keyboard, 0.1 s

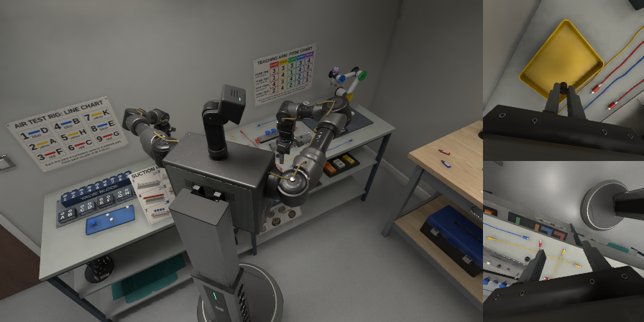R 159 992 1049, 0 100 0, -50 0 -87, 71. L -538 1157 1313, 0 100 0, 78 0 -63, 15. Base. Camera 1248, -5 69 72, 100 7 0

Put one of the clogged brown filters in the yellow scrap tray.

L> a1 f2 w2 x2
